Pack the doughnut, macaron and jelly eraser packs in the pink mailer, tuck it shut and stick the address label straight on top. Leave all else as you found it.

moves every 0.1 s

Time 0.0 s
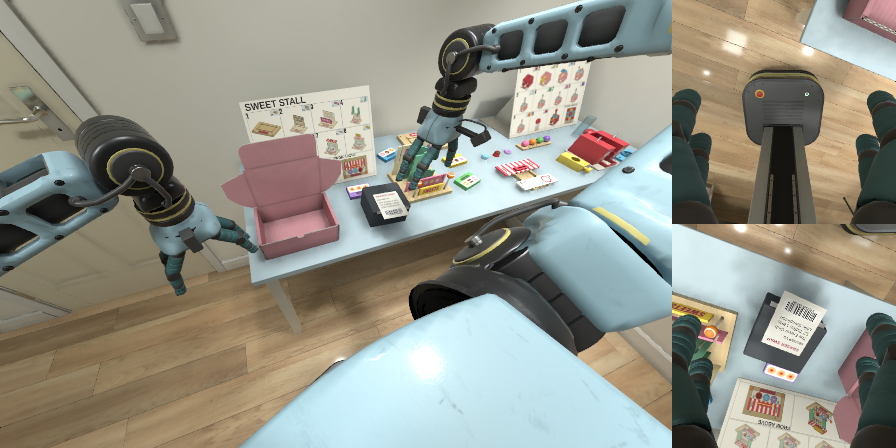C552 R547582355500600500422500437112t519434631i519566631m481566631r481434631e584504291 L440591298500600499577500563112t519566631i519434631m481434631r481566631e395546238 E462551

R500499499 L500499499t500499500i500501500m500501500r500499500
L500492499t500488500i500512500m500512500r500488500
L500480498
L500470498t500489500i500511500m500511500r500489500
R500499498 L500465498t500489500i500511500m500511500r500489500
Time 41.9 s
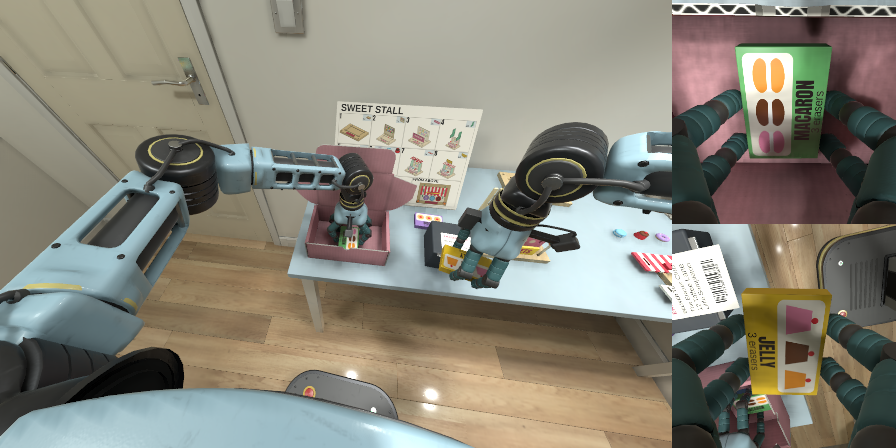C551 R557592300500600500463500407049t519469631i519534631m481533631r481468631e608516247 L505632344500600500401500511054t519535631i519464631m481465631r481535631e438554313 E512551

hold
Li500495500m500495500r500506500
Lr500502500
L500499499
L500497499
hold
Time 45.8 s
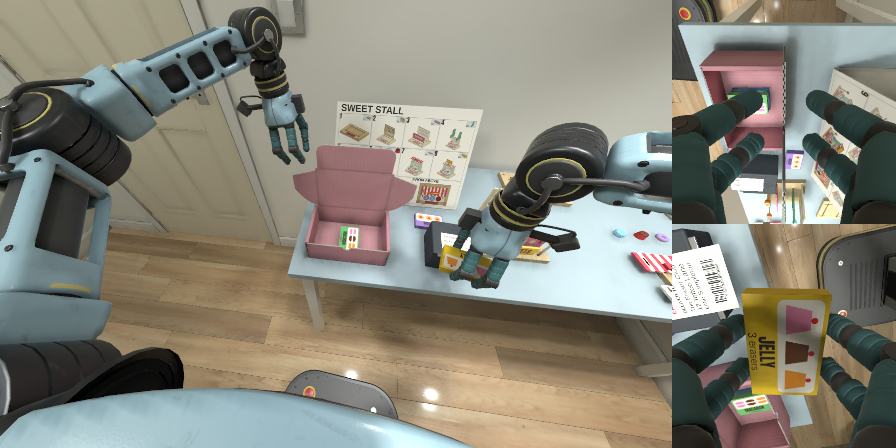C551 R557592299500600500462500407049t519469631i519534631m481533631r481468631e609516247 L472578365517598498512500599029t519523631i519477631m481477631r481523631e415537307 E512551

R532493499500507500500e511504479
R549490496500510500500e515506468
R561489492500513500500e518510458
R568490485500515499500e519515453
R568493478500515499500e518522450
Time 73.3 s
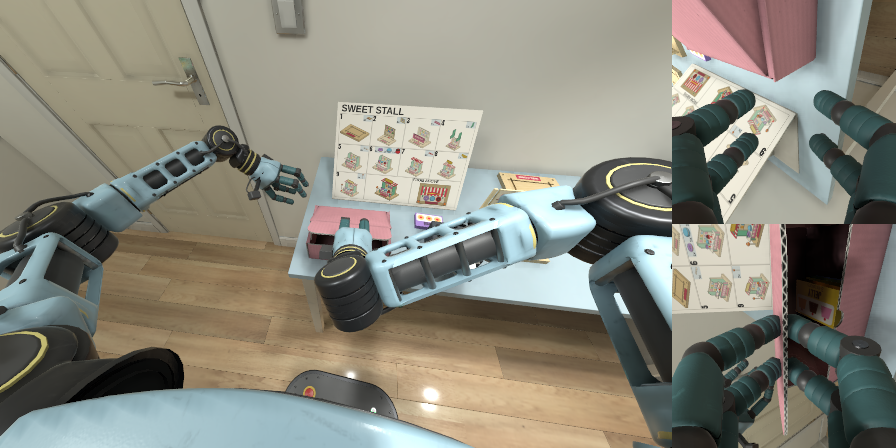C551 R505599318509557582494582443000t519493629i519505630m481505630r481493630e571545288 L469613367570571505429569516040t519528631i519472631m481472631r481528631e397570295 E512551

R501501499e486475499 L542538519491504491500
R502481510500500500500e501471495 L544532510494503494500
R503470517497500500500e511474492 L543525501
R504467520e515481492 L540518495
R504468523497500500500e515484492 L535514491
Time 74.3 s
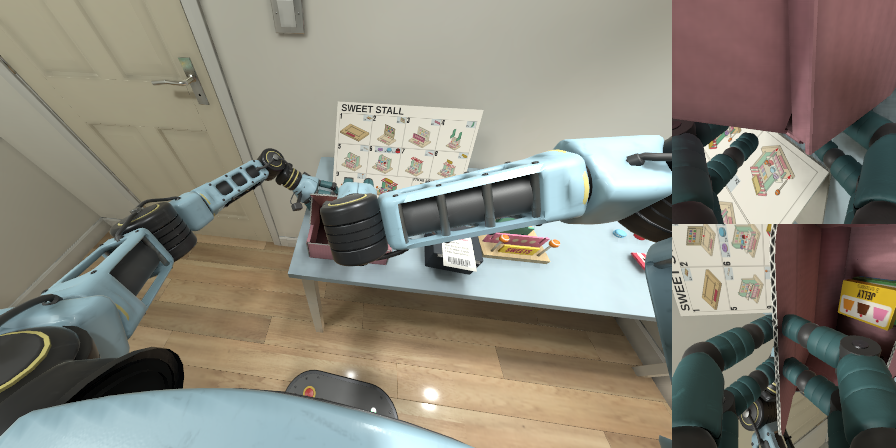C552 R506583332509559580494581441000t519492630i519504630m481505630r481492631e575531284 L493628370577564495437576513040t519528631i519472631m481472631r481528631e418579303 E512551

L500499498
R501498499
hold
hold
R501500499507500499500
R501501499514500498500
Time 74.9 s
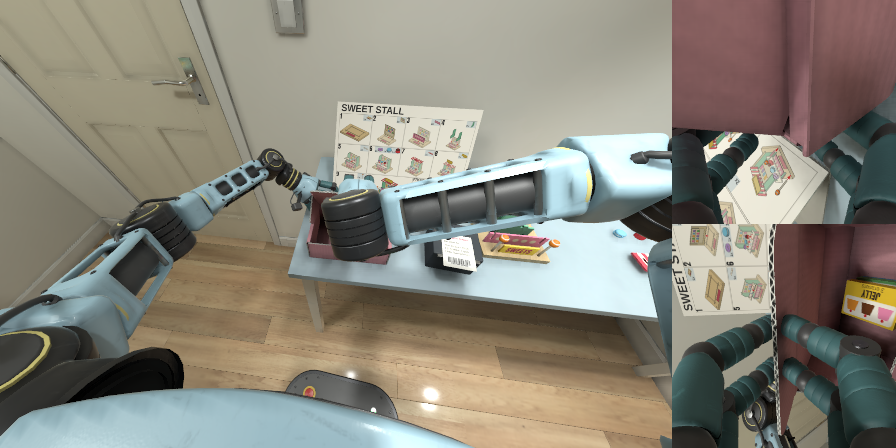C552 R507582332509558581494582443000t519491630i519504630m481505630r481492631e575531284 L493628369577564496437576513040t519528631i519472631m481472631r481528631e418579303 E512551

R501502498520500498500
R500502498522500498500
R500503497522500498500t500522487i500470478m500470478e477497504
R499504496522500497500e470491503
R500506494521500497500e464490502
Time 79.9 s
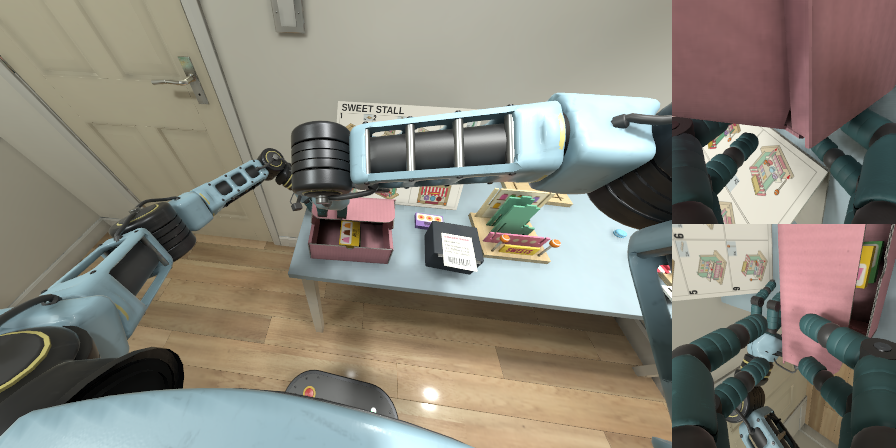C552 R495581333506579561492561421022t519481631i519519631m481519631r481481631e567527284 L493628369577564496437576513040t519528631i519472631m481472631r481528631e418579303 E512551

hold
R501500499501500500500
Rt500495500i500505500m500505500r500496500 Li500499500
Rt500488500i500512500m500511500r500489500
hold
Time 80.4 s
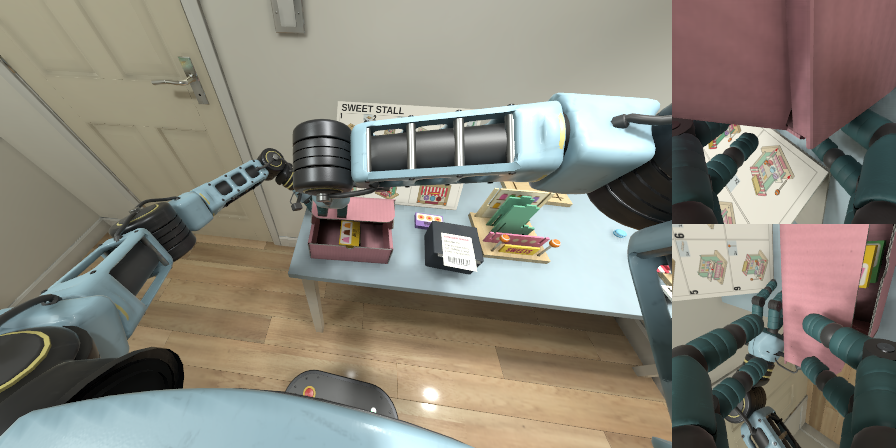C552 R496581334506579562492562422031t519476631i519523631m481523631r481477631e567527284 L493628369577564496437576513040t519528631i519472631m481472631r481528631e418579303 E512551

hold
Rt500498500
hold
R501500499
R502509499500499500500e501501500
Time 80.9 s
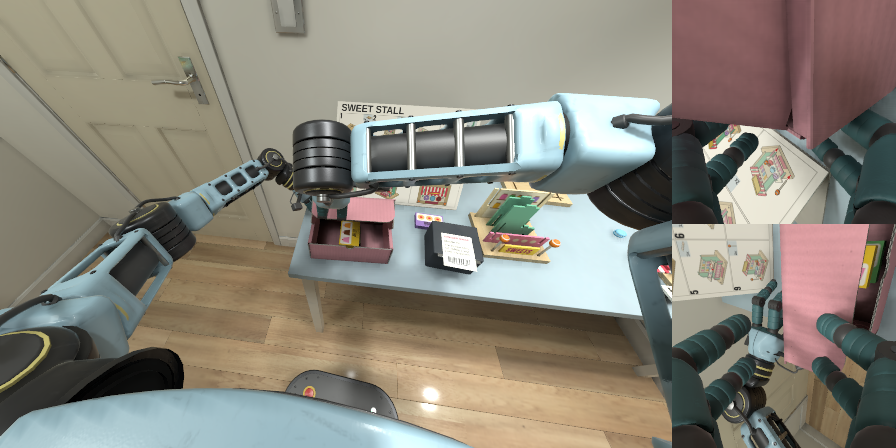C552 R496581334506579562492562422045t519469631i519531631m481530631r481470631e567527284 L493628369577564496437576513040t519528631i519472631m481472631r481528631e418579303 E512551

R504519498500498500500
R504526493501498500500
R502528488502499500500
R500530486503499499500
R500531487505499499500m500501500
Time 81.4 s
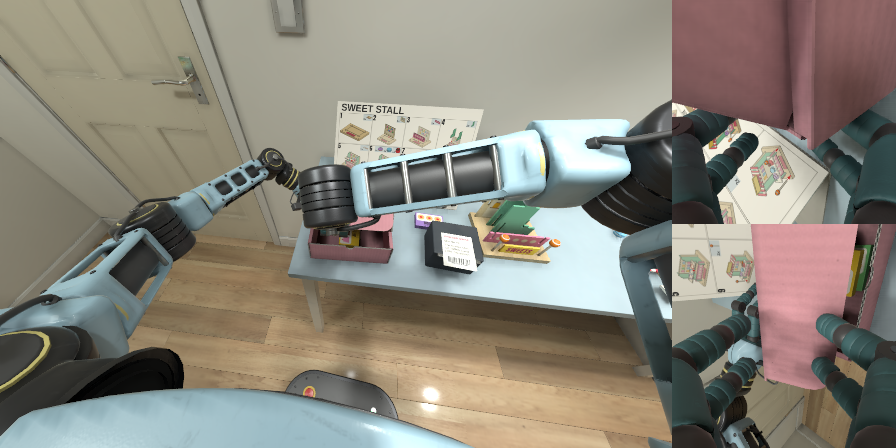C551 R496592331505577564494564423045t519469631i519530631m481530631r481470631e567529285 L493628370577564496437576513040t519528631i519472631m481472631r481528631e418579303 E512551

R500532492506500499500
R501533497507500500500
R501530505504500500500
R502526511499500500500m500502500
R503521515494500501500
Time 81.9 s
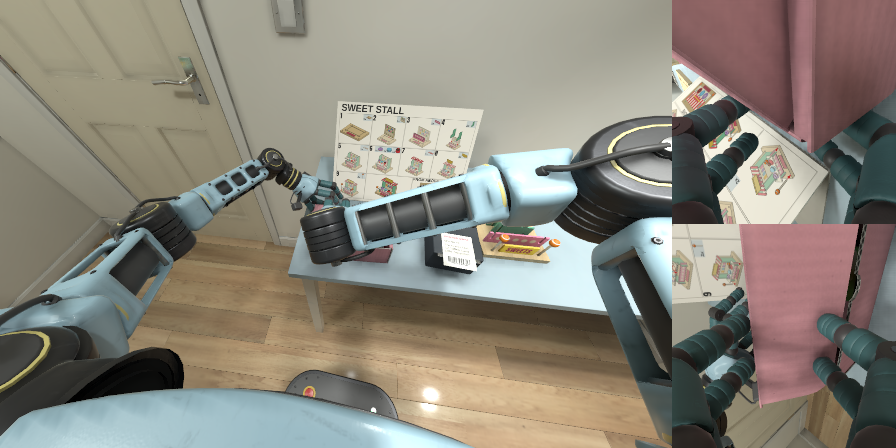C551 R496605332505574567495568426045t519469631i519531631m481531631r481469631e564535288 L493628370577564496437576513040t519528631i519472631m481472631r481528631e418579304 E512551

R502517514491500501500
R502514508492500501500
R501512503495500501500
R501511498496500500500 Li500500501
R501511495495500500500
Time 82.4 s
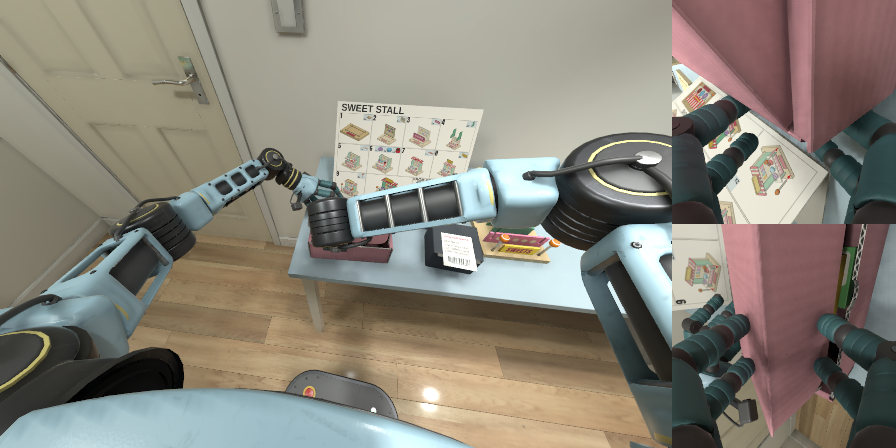C551 R497611334505580560494560420046t519469631i519531631m481531631r481469631e565539288 L493628370577564496437576513040t519528631i519472631m481472631r481528631e418579303 E512551

R500509494490500501500e499504501
R500506493484500502500i500499500
R500505494480500502500 L501499499500500500500
R500507494478500502500t500504499i500493499m500494499r500506499
R500513494481500502500t500506499i500491499m500491499r500509499
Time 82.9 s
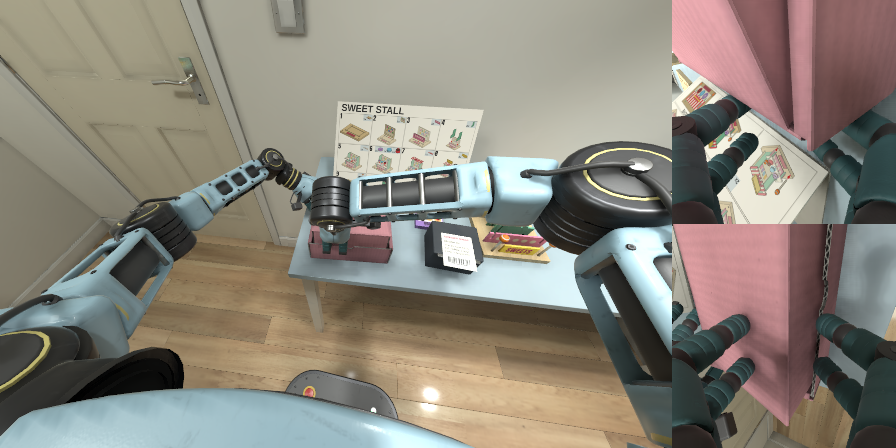C552 R496614332503592539493539408043t519470631i519529631m481530631r481470631e565542288 L493628370577564495437576513040t519528631i519472632m481472631r481528631e418579303 E512551

R500518494486500502500
R500519494t500505499i500495499m500494499r500507499 Li500500499
R501517496t500504500m500497500
R501515497t500499500i500504501m500503501r500501500 L500500499
Rt500503500i500504501m500503501r500503500
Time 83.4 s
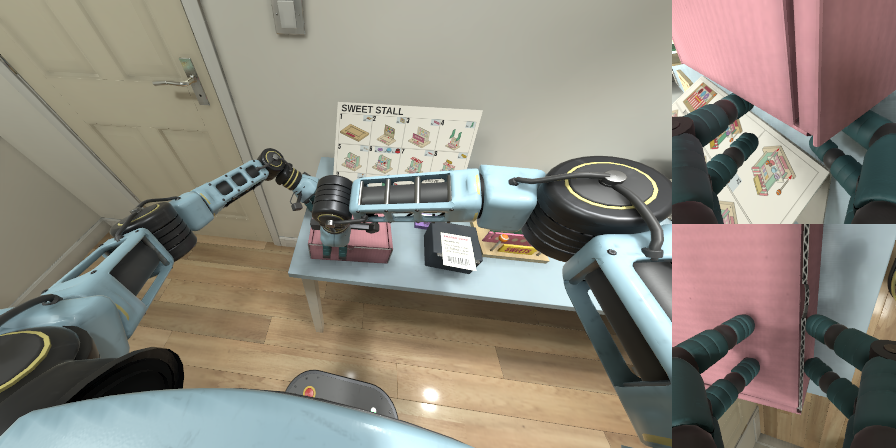C551 R496620330502595530493530405035t519472630i519524630m481524630r481473630e565546290 L493628370577564496437576513040t519528631i519472631m481472631r481528631e418579304 E512551

R501507501499500500500t500503500m500502501
Rt500501501i500501501r500501501 L501499499
Rm500501501
hold
R501493499t500497500i500504500m500504500r500497500 L497496500500499500500
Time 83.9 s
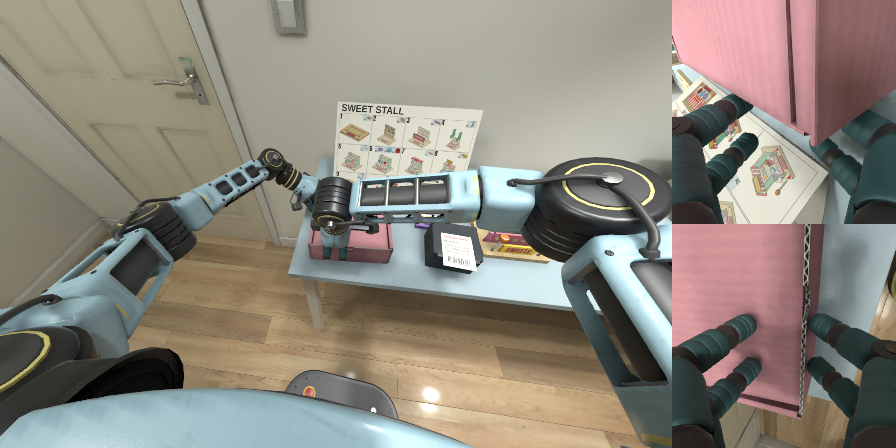C551 R496621330502595530493530405036t519473631i519526631m481526631r481474631e564547290 L493628370577564496437576513040t519528631i519472631m481472631r481528631e418579304 E512551

R501473499 L490487503501497500500
R501461499r500497500 L480475505503496500500
R500467498t500498500i500503500m500502500r500497500 L472460503506498500500
L466453500508502503500
Rm500501500 L463456499510509509500
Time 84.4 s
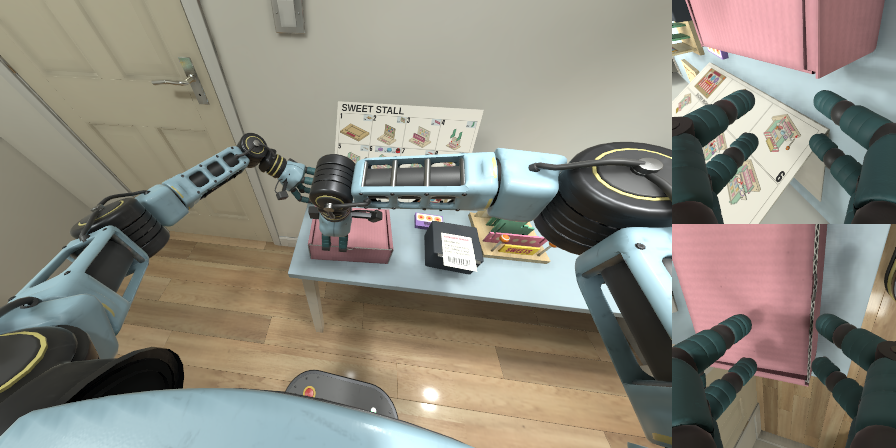C551 R496610330502596530493530405044t519470631i519530631m481530631r481470631e566542289 L482615371575566501435574517040t519528631i519472631m481472631r481528631e409575301 E512551

L464466498510514515500
L467476498509518519500
L470483498509519521500
L471486498508520522500
L471487498508520523500
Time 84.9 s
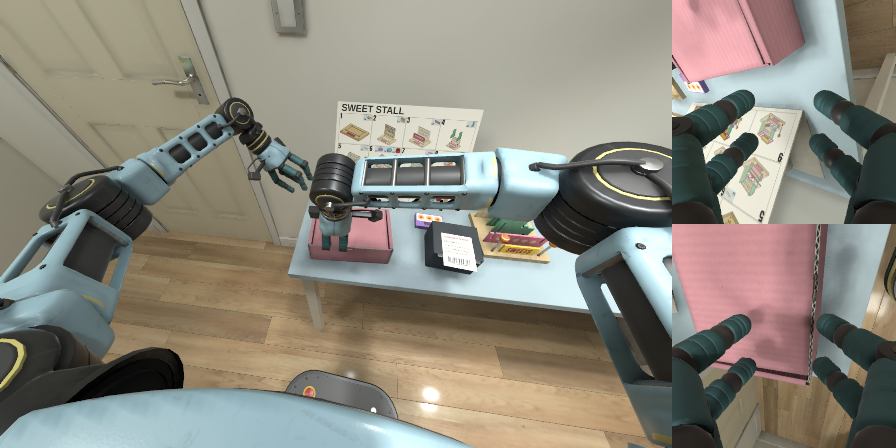C552 R496610330502596529493529405045t519470631i519530631m481530631r481470631e566542288 L468606370554584495426551543040t519528631i519472631m481472631r481528631e406565303 E512551

L472488497508520523500
L472488497508520523500
L473488497508520523500
L473489497508520523500
L473489497508520523500
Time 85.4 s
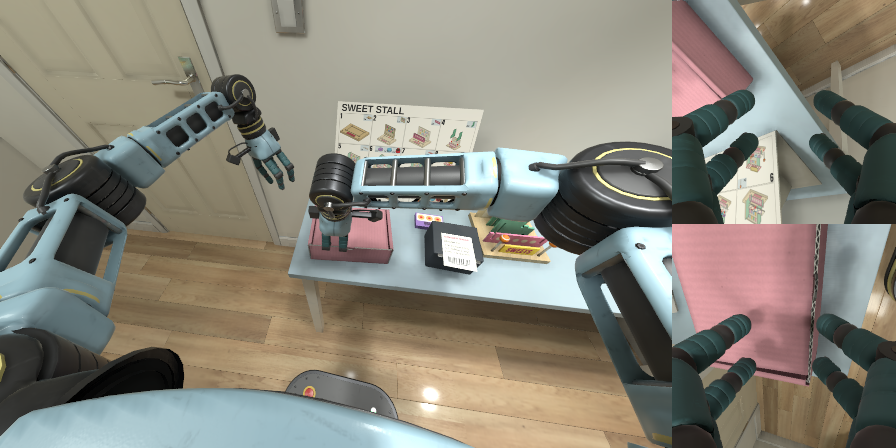C552 R496610330502596529493529405045t519470631i519530631m481530631r481470631e566542288 L455602370522597494430520569040t519528631i519472631m481472631r481528631e408557305 E512551

L474489497508519522500
L478491497507516519500
L484493497505511514500
hold
hold
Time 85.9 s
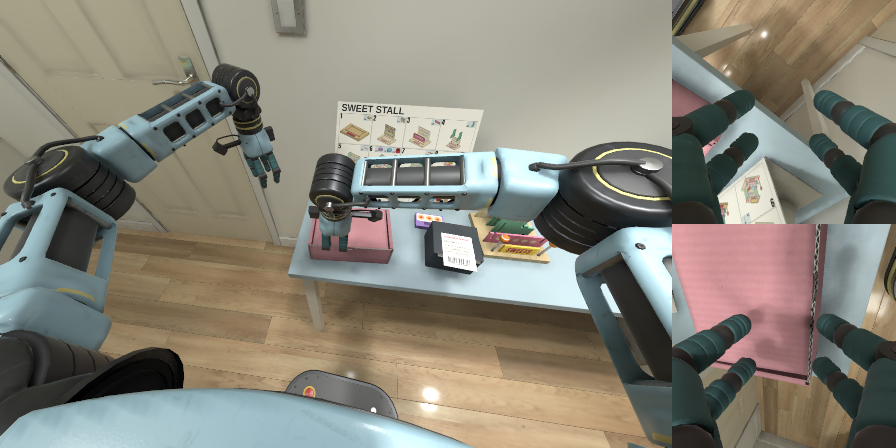C552 R496610330502596529493529405045t519470631i519530631m481530631r481470631e566542288 L447599369501600500442500581040t519528631i519472631m481472631r481528631e406554304 E512551

L500499499500501501500
hold
hold
B500501499
B498504494
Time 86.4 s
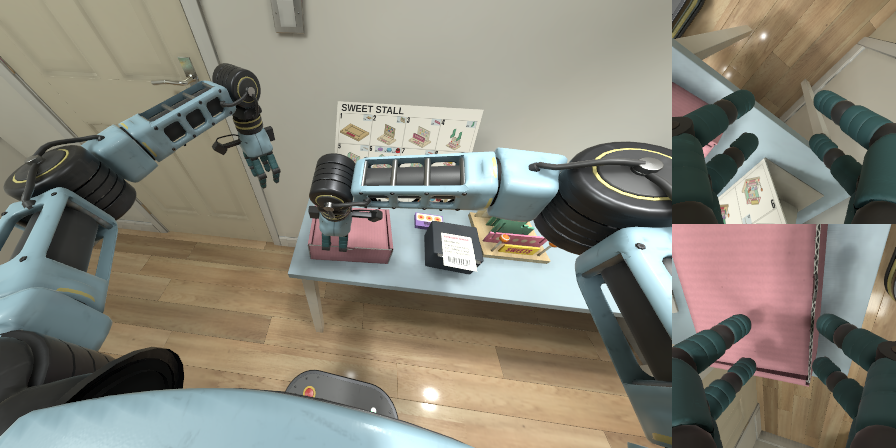C552 R496610330502596529493529405045t519470631i519530631m481530631r481470631e566542288 L447599369500600500442500582040t519528631i519472631m481472631r481528631e406553304 E512551

B493509484
B488516472
B483522460
B480528450
B477534441
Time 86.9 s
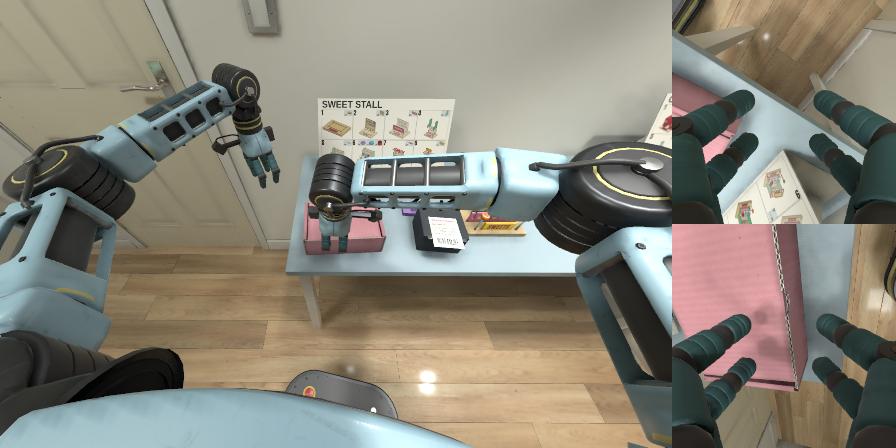C551 R496610330502596530493530405045t519470631i519530631m481530631r481470631e566542291 L447599369500600500442500582040t519528631i519472631m481472631r481528631e406553303 E512551

B474538434
B472541429
B471543426
B471543424
B472542425
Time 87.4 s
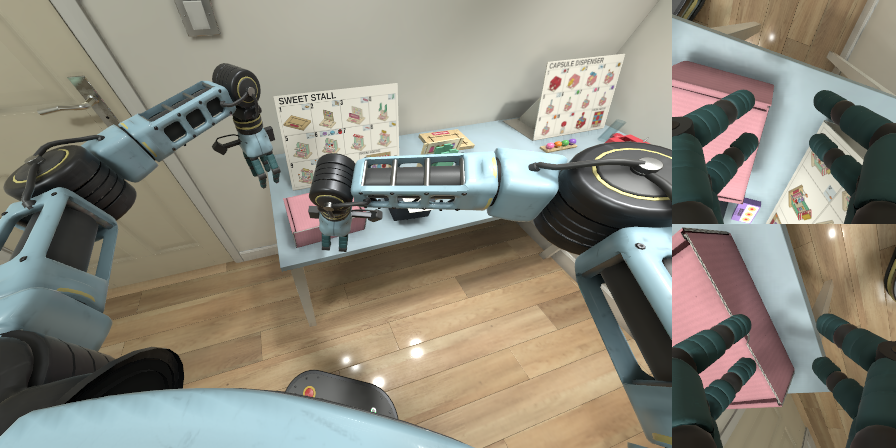C551 R496610330502596530493530405045t519470631i519530631m481530631r481470631e566542292 L447599369500600500442500582040t519528631i519472631m481472631r481528631e407553303 E512551

B473541428
B474538434
B476534441
B480529449
B484523459
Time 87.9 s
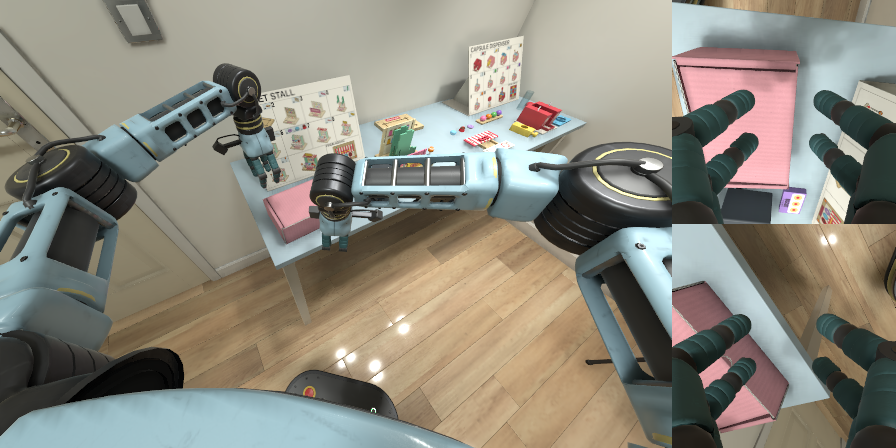C551 R497610330502595530493530405045t519470631i519530631m481530631r481470631e567542291 L447599369500600500442500582040t519528631i519472631m481472631r481528631e407553304 E512551

B488516471
B493509483
hold
hold
hold
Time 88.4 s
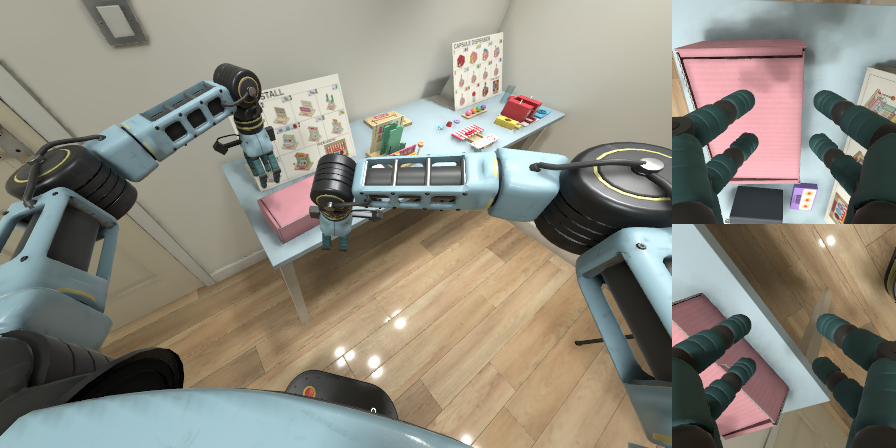C552 R496610330502596529493529405045t519470631i519530631m481530631r481470631e566542288 L447599369500600500442500582040t519528631i519472631m481472631r481528631e407553304 E512551

hold
hold
R508500507504497501500t500505500i500495500m500495500r500505500 L496498497500498500500t500495500i500504500m500505500r500496500
R518500517508494502500 L494498496500497500500
R529501530513491503500t500505500m500495500 L495498496500497500500t500495500i500504500m500505500r500496500
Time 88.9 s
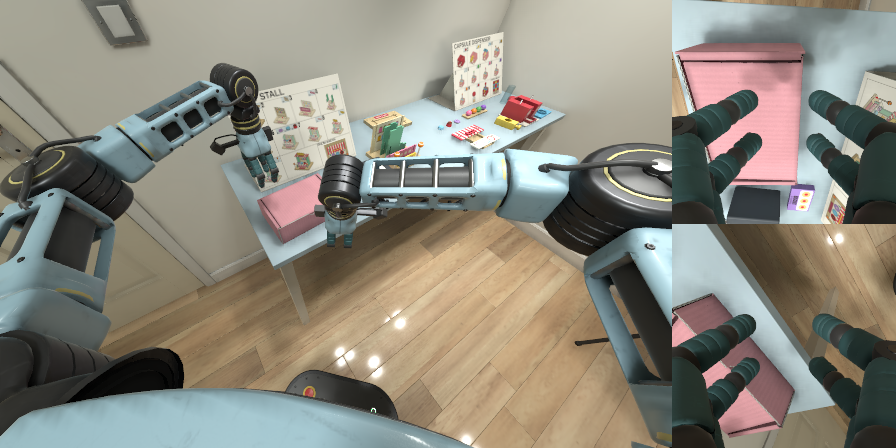C552 R500610334500594535496534406037t519474631i519527631m481527631r481473631e569542288 L446599369500600500441500581033t519524631i519475631m481476631r481525631e406553304 E512551

R537501538517488503500t500505500i500495500m500495500r500504500 Lt500495500i500504500m500505500r500496500
R541502544520486504500t500501500i500499500m500499500r500501500 L499499498i500504500r500496500
R543502546521485504500t500507498i500489497m500489497r500511497 Lt500499500i500501500m500502500r500499500
R544502546521485504500t500501500i500498500m500498500r500503500 Lt500495498i500508498m500508497r500492498
R544502546521486504500t500506499i500491498m500491498r500508498e536512483 Lt500500501i500502500m500501500r500498500
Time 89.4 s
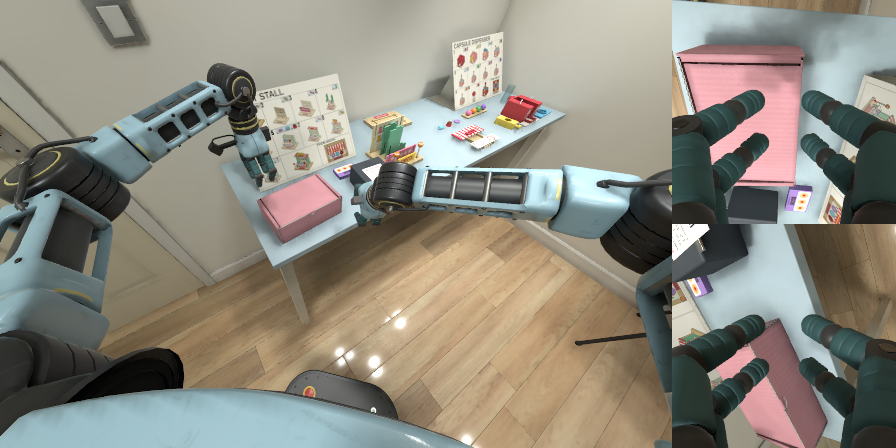C552 R516611354485580557511559420025t519479630i519520630m481520630r481480630e585545283 L445599368501600500440501580022t519518630i519481630m481482630r481520630e405553303 E512551

R545502546522486504500t500498501i500502501m500503501r500498501e531514484 Lt500497499i500505499m500506498r500495499
R545502547522485504500e525515486 Lt500502501i500499501m500497501r500501501
R545502547522485504500
R544502546521485504500t500499500m500502501r500498501 Li500498501r500502501
R538502540518488503500
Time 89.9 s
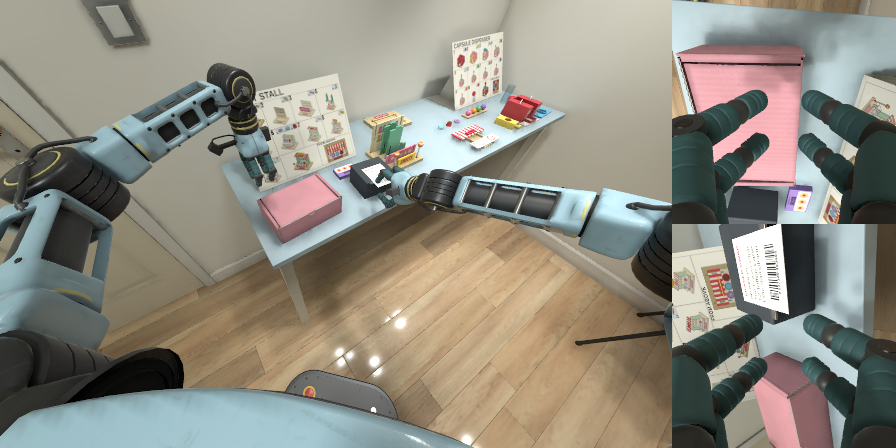C552 R533612375466559573522581445027t519478631i519521631m481522631r481479631e595551277 L445599368500600500440500580023t519520631i519481631m481480631r481519631e405553303 E512551

R531501532515490503500
R520500520510494502500
hold
hold
hold
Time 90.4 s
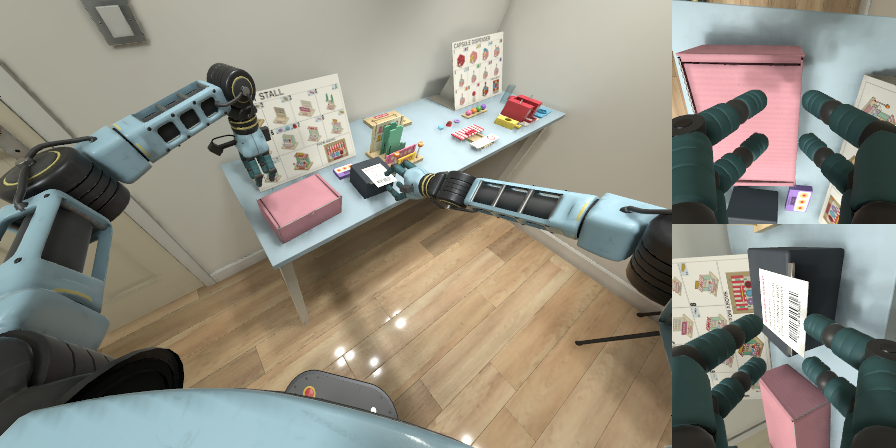C552 R539612382459550576523587456027t519478631i519521631m481522631r481478631e595553277 L445599368500600500440500580023t519520631i519480631m481480631r481520631e405553303 E512551

hold
R499506503
R497513506
R495519509500499500500
R495520511
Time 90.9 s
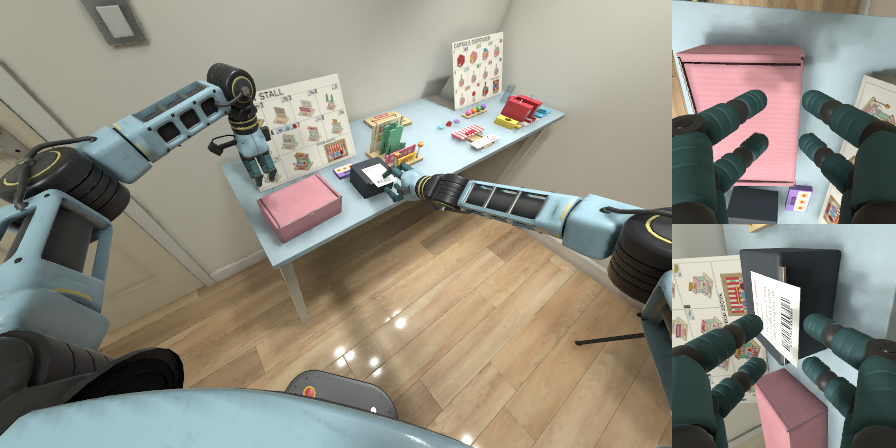C552 R538617384459550576523586456027t519478631i519521631m481522631r481478631e592555279 L445599368500600500440500580023t519520631i519480631m481480631r481520631e405553303 E512551

R494514512
R494507511
R496501508
hold
hold
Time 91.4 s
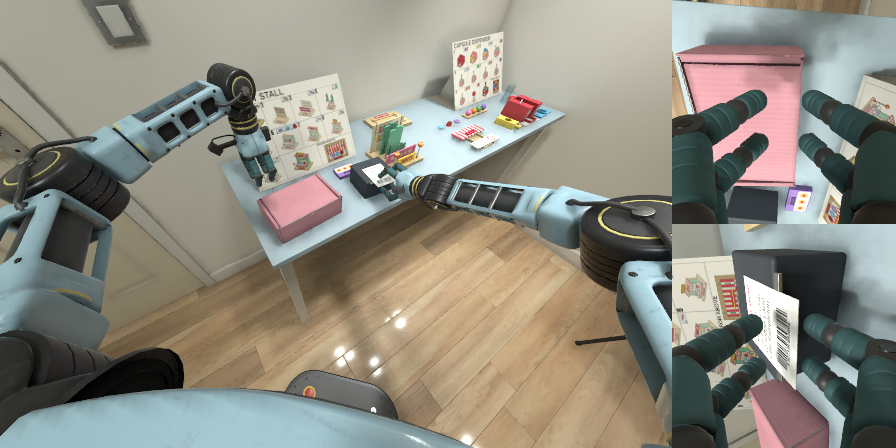C552 R536619389459550576524586456028t519478631i519522631m481522631r481478631e584555284 L445599368500600500440500580023t519520631i519480631m481480631r481520631e405553303 E512551

hold
hold
Rt500504500i500496500m500495500r500505500
hold
Rt500504500m500495500r500505500
Rt500504500i500496500m500495500r500505500
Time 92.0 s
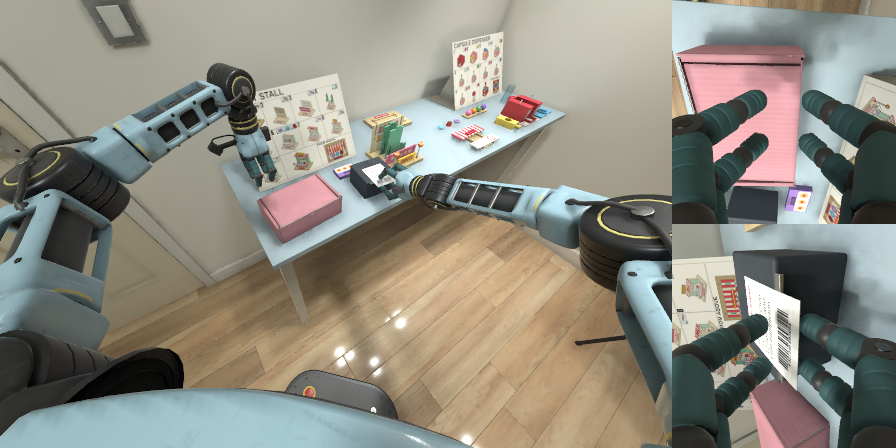C552 R536619389459550576524586456020t519482631i519518631m481517631r481483631e584555284 L445599368500600500440501580023t519520631i519480631m481480631r481520631e405553303 E512551

Rt500504500i500496500m500495500r500505500
Rt500504500m500495500r500505500
Rt500504500i500496500m500495500r500505500
Rt500504500i500496500m500495500r500505500
Rt500504500m500495500r500505500
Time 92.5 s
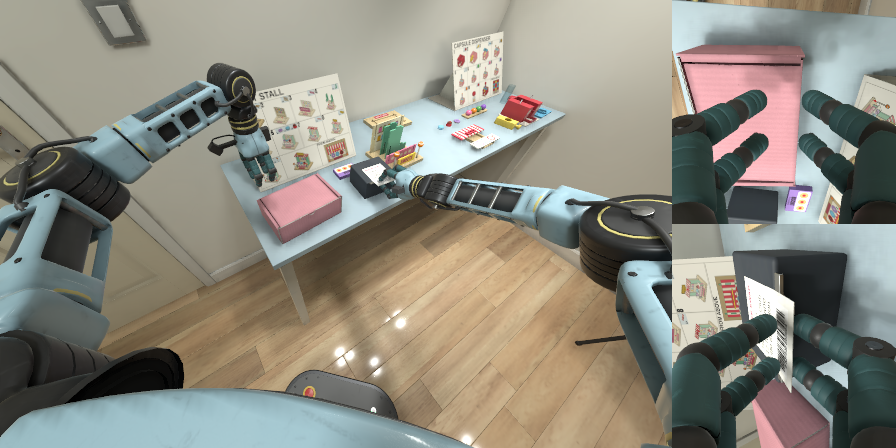C552 R536619389459550576524586456008t519488631i519512631m481510631r481490631e584555284 L445599368500600500440501580023t519520631i519480631m481480631r481520631e405553303 E512551

Rt500504500i500496500m500495500r500505500
Rt500504500i500496500m500495500r500505500
Rt500504500m500496500r500504500
Rt500505500i500496500m500499499r500500499
Rt500500501i500496500r500500499
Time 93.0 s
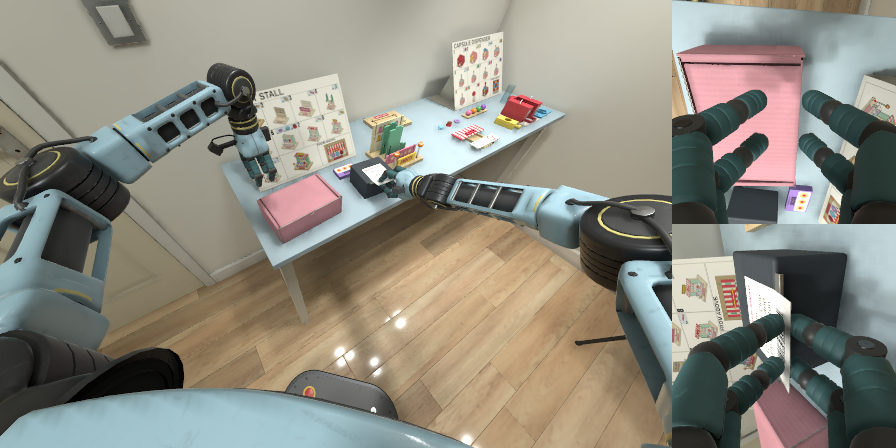C552 R536619389459550576524587456000t519493631i519509631m481508632r481492632e584555284 L445599368500600500440500580023t519520631i519480631m481480631r481520631e405553303 E512551

Rt500501499i500499499m500495498r500504498
Rt500504497i500494497m500490496r500510496
Rt500508496i500490495m500486494r500514494
Rt500509496i500489495m500485493r500515493
R500499498
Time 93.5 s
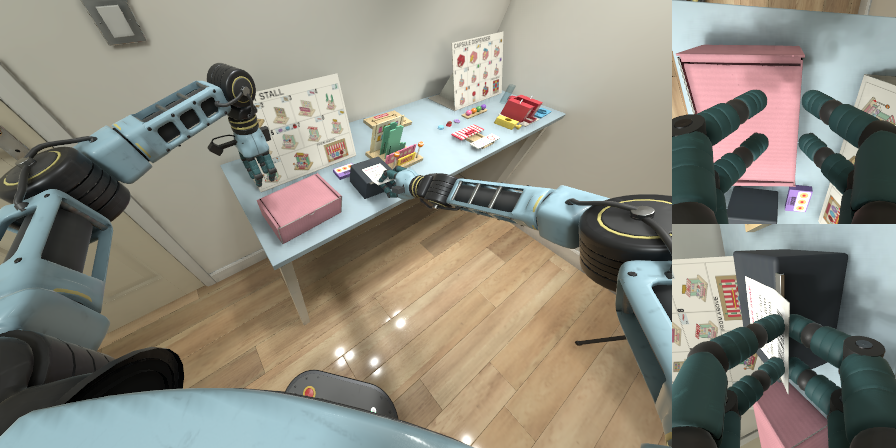C552 R536619389459550576524587456000t519494630i519507630m481506631r481494631e584555284 L445599368500600500440501580023t519520631i519480631m481480631r481520631e405553303 E512551

R500494498
R500488498r500514494
R499481499
R499475500
R498470500
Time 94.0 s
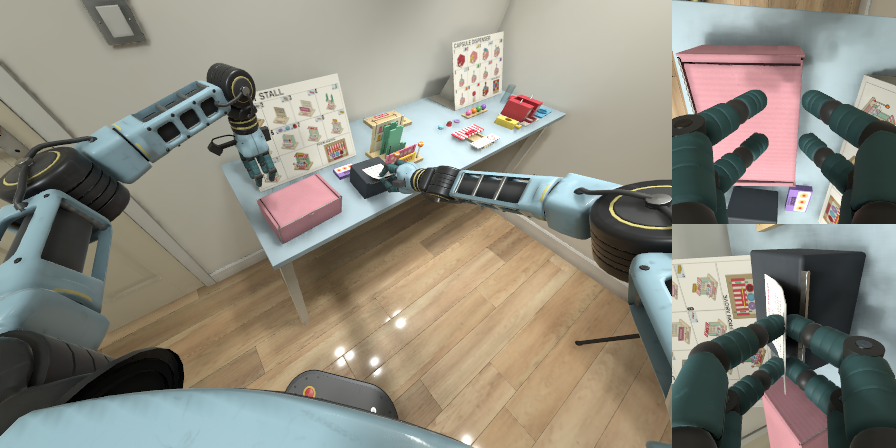C552 R536613389459550576523587456000t519495630i519507630m481506631r481494631e583550284 L445599368500600500440500580023t519520631i519480631m481480631r481520631e405553303 E512551

R497465501
R493463498
R486463495500499500500
R469470487500498500500
R452478480500496500500e503496497
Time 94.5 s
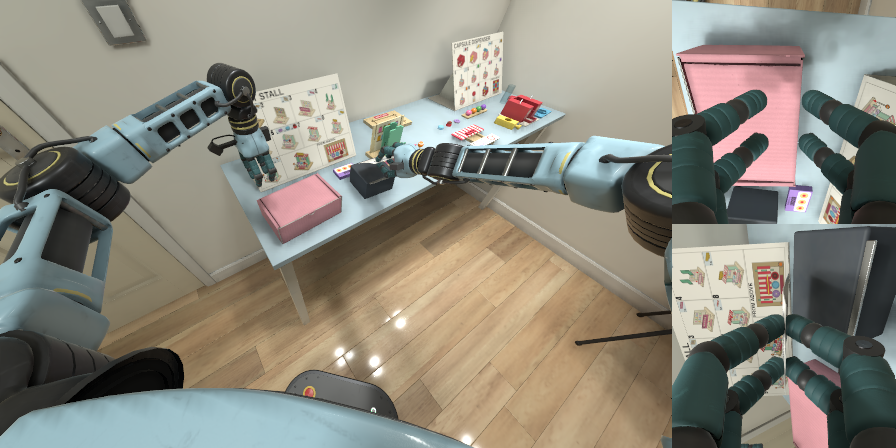C552 R529599388458550576524586456000t519495630i519507630m481506631r481494631e580537283 L445599368500600500440501580023t519520631i519480631m481480631r481520631e405553303 E512551

R442483474500496500500e505508500
R438486473501495500500e499511503
R436490472501495500500e491511506
R435494473501495500500
R435500473500495501500
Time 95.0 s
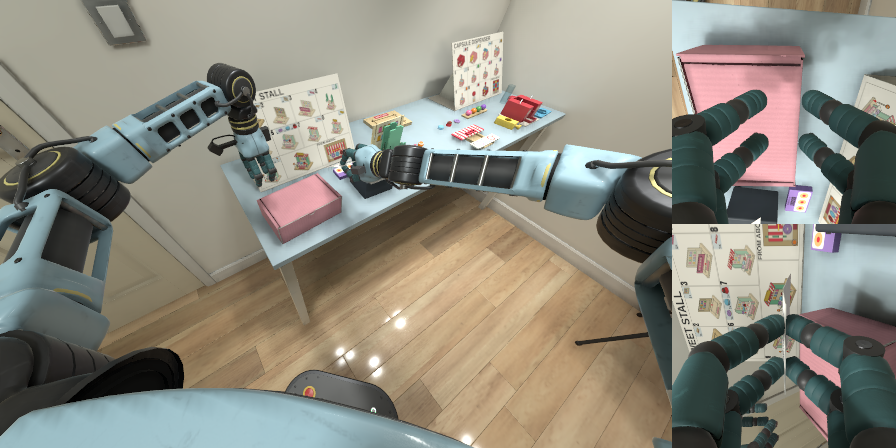C552 R502594377453550573528586458000t519495630i519507630m481506631r481494631e580540284 L445599368500600500440501580023t519520631i519480631m481480631r481520631e405553303 E512551

R436505473500495501500e475517511
R437510473500495501500e471519511
R439511474501496500500e468519510
R447511477501496500500e469515508
R458509481
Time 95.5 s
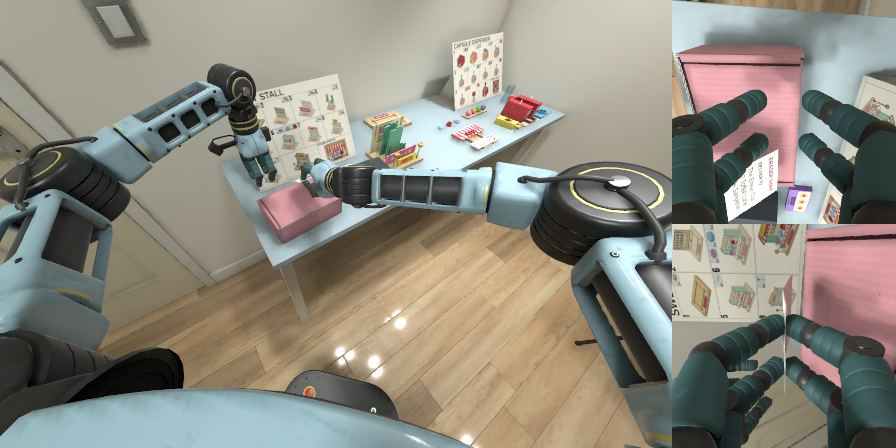C552 R476599366449550570530587460000t519495630i519507630m481506631r481494631e568548289 L445599368500600500440501580023t519520631i519480631m481480631r481520631e405553303 E512551

R474506487500498501500
hold
hold
hold
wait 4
R502499499
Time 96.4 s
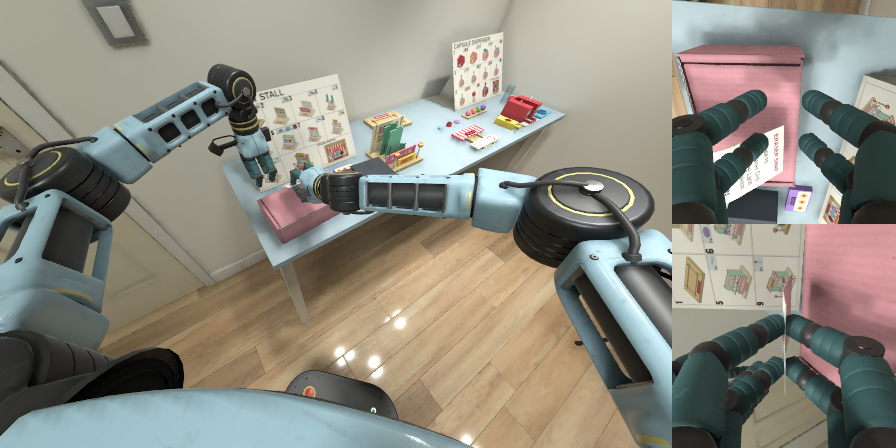C552 R472600364448550569530587460000t519495630i519507630m481506631r481494631e564550289 L445599368500600500440501580023t519520631i519480631m481480631r481520631e405553303 E512551

hold
hold
hold
R501511499500499500500 L506503504501500501500
R501521500500498499500 L513508510502500502500
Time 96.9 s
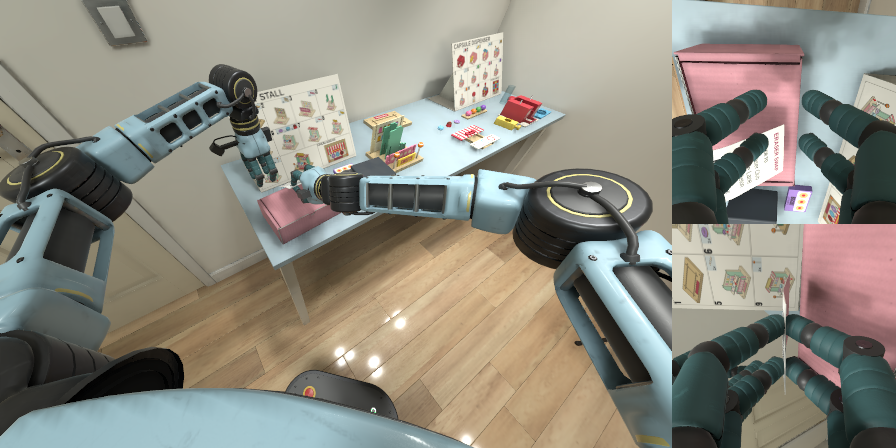C551 R472602364447550569530587460000t519495630i519507630m481506631r481494631e564550289 L446600369500600500440500580023t519520631i519480631m481480631r481520631e406554304 E512551

R502526500499498499500 L521515518503500502500
R502524498499499499500 L526519523503500502500
R503521497498500499500 L529522526504500502500
R503518496498500499500 L528524525504500503500
R502512497 L522525518
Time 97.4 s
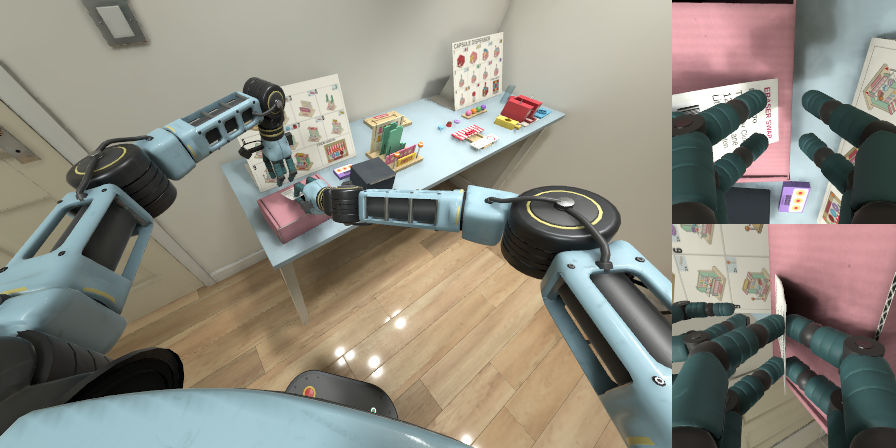C552 R472612364447552567532585459000t519495630i519507630m481506631r481494631e563557289 L456609380497600504440495580023t519520631i519480631m481480631r481520631e419556309 E512551

L514526511
R501502498500500499500 L506524504
L502519501502500500500
R500500499t500507497i500489495m500487494r500514493 L501515499
L501512498
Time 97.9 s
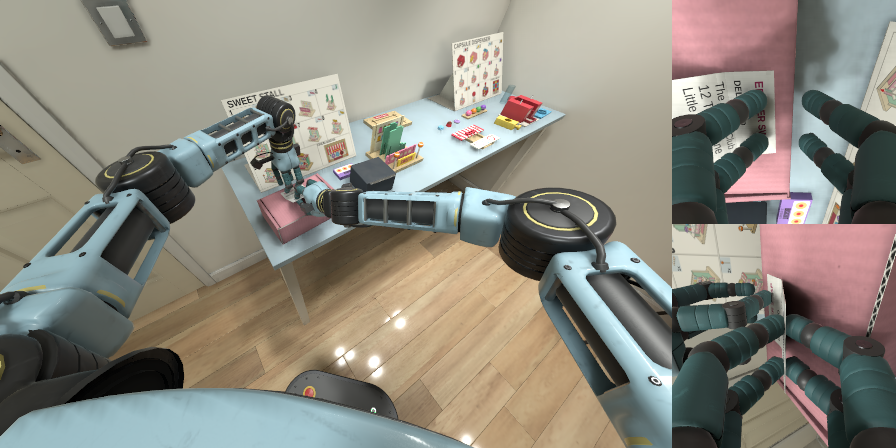C552 R472613364448553567533585458000t519495630i519506630m481506631r481494631e563557289 L458618382496600506440493580023t519520631i519480631m481480631r481520631e425559311 E512551

L501508498
hold
Li500498501m500499501
hold
Li500497502m500498502
hold
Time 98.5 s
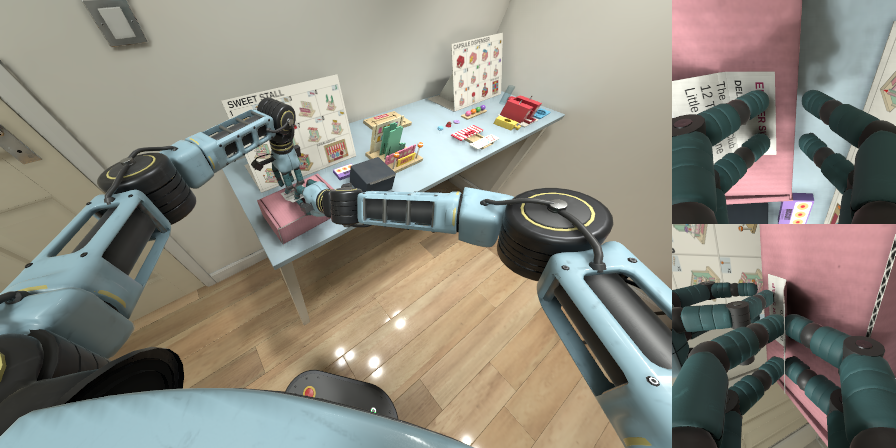C551 R472613364448553567533585458000t519494630i519506630m481506631r481494631e562558290 L458618382496600506440493580022t519520631i519482630m481482630r481520631e425560311 E512551

Rt500503499i500495498m500493498r500507497 Li500496502m500497502
R500499500t500500499i500499500m500499500r500499500 Li500496502
Rt500498500i500502500m500502500r500498500 Li500495502m500496502
Rt500496500i500504500m500505500r500496500
Rt500490500i500511500m500512499r500489499
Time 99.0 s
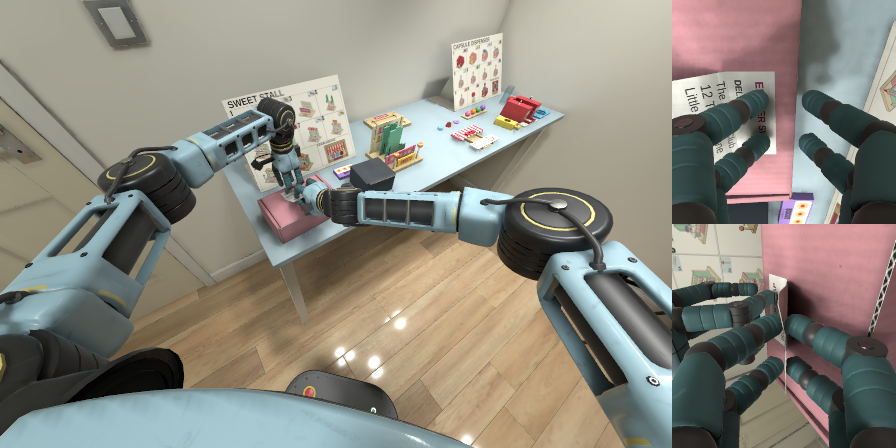C551 R472613364448553567533585459002t519491631i519509630m481509632r481491631e562557290 L458618382497600506440493580022t519520631i519482630m481481631r481520631e425560311 E512551

Rt500490500i500511500m500513499 Li500494503
Ri500506501m500512499r500493500 Lm500495502
Rm500508499r500497500
Li500493502
Rm500501500 Lm500495501
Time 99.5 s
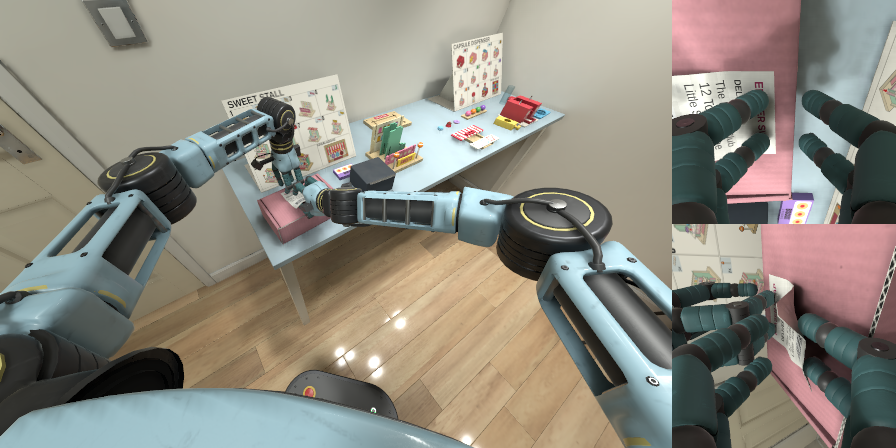C551 R472613365448553567533585459019t519482631i519518631m481523631r481483631e562557290 L458618382496600505440493580022t519520631i519481631m481481631r481520631e425560311 E512551

R500500499500499500500
R500500499500497500500m500498500e498494501 Li500493502m500494501
R501500499500494500500i500500499m500498500 Li500492502
R501500499500490500500m500497500
R502500498500487500500m500497500 Li500492503m500494502
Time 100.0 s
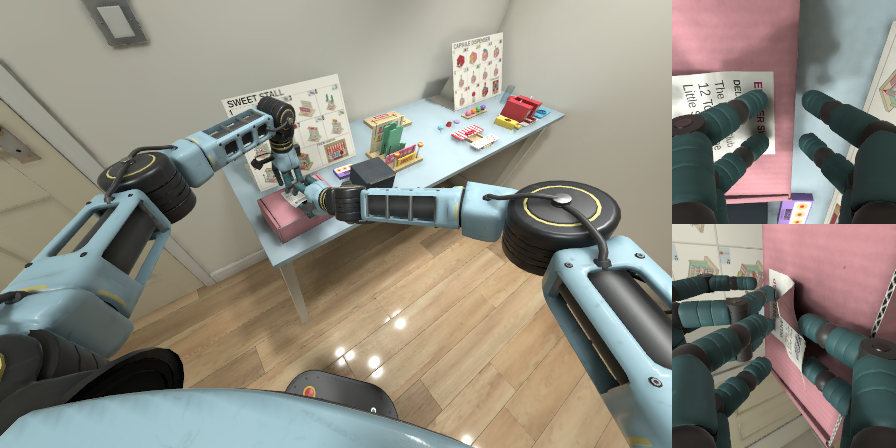C551 R472613364443553563536585461020t519482631i519518631m481520631r481482631e562555290 L458617382496600505440493580023t519520631i519481631m481480631r481520631e425560311 E512551

R503499497500484500500m500497500 Li500492503
R503499497500484500500m500497500 Li500492503
R504499497500485500500
R504499496499489500500m500497499
R505498495
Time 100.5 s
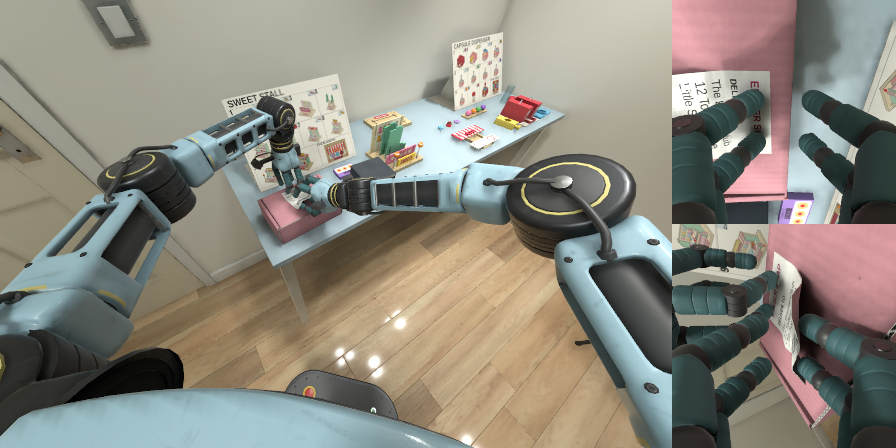C551 R473613363431553550543585470020t519482631i519518631m481518631r481482631e559546290 L458617382497600505440494580025t519520631i519479632m481478632r481520631e425560311 E512551

R505499493499499500500 Lm500498501
R506500494500502500500m500500499
R504501494500505500500m500501500 Li500494502m500498501
R504501493500507500500 Li500494502m500498501
R505501492500509500500
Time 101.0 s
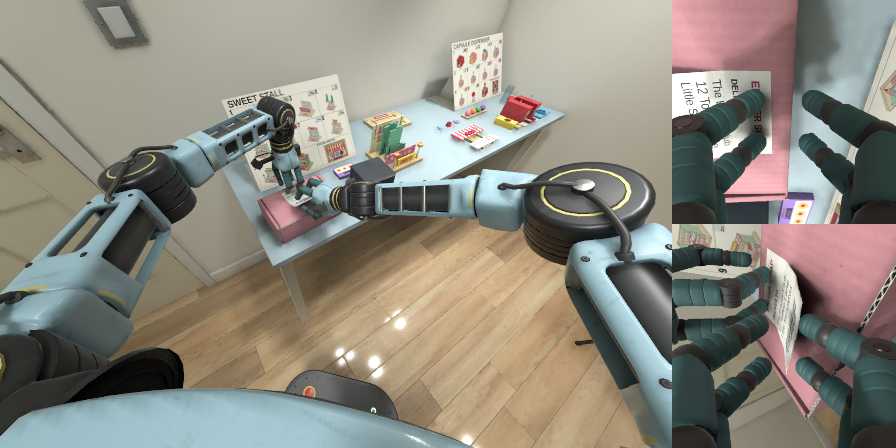C551 R475613361434553553541585467020t519482631i519518631m481517631r481482631e564548290 L458617382497600505440494580025t519520631i519479631m481478632r481520631e425560311 E512551

R506500491500511500500 Lm500499500
R506499493500511500500 Li500495501
hold
L499506500m500500501
Li500495502m500500501
